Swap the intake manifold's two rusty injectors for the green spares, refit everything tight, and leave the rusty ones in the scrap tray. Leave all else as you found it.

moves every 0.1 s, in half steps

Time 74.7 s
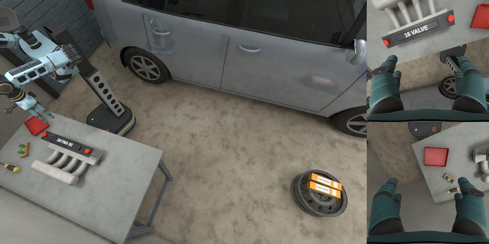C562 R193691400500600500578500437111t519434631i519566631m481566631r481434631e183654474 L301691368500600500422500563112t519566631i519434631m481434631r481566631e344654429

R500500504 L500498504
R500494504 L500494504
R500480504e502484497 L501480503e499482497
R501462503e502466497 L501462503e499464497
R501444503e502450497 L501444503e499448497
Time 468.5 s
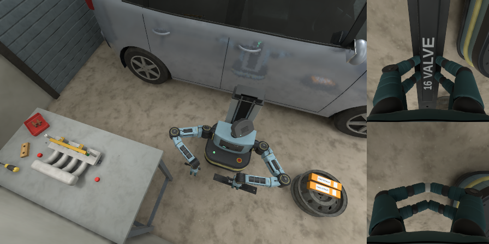C562 R498914343500600500534500594002t519491609i519509608m481506608r481494608e457853407 L584910314500600500533500594023t518520630i519480630m481480630r481520630e660859310

R500482500e500482500 L500482500e500484500
R502474501e501474498 L502472501e499472497
R502466501e499466497 L502464501e500466500
R502458501e499458497 L502458501e500458500
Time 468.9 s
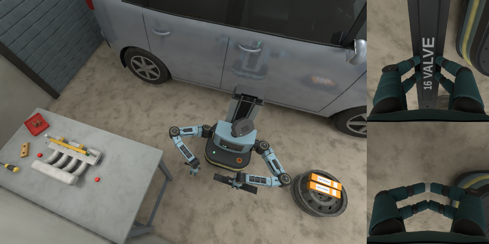C562 R498911343500600500534500594002t519491609i519509608m481506608r481494608e457849407 L584906314500600500533500594023t518520630i519480630m481480630r481520630e660856310

R500450500e500450500 L500450500e500452500
R500444500e500450500 L500442500e500448500
R500436500e500446500 L500434500e498444499
R502434501e500444500 L502434501e498442499
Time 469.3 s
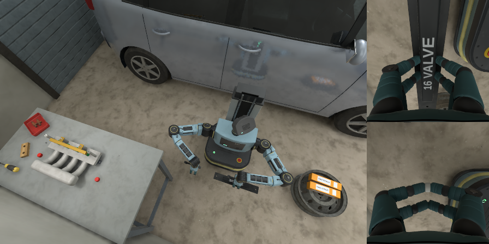C562 R498901343500600500534500594002t519491609i519509608m481506608r481494608e457841407 L584897314500600500533500594023t518520630i519480630m481480630r481520630e660847310

R502438501e500442500 L500438500e498442499
R499442502e500444500 L500442500e500444500
R499442502e500444500 L499442502e500444500
R500444500e500444500 L501442503e500444500
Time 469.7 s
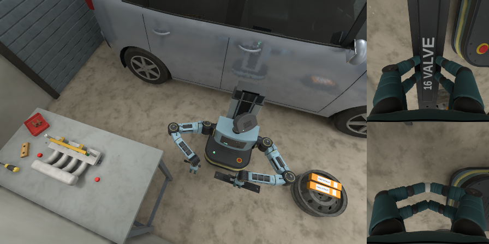C562 R498891343500600500534500594002t519491609i519509608m481506608r481494608e457831408 L584887313500600500533500594023t518520630i519480630m481480630r481520630e660837310

R502450501e501450498 L502450501e500450500
R502456501e499456497 L500456500e500456500
R500450500e501452498 L500450500e498452499
R500454500e501454498 L500452500e498454499
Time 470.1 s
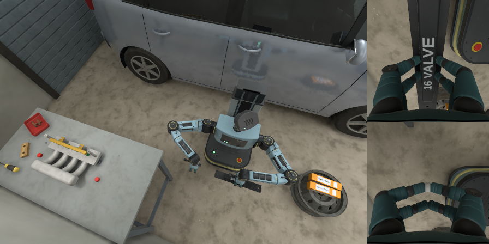C562 R498883343500600500534500594002t519491609i519509608m481506608r481494608e457823408 L584878314500600500533500594023t518520630i519480630m481480630r481520630e660829310

R500458500e501458498 L502456501e499458497
R502458501e498458499 L502456501e500458500
R502450501e500450500 L502448501e499450497
R501446503e500446500 L500446500e500448500
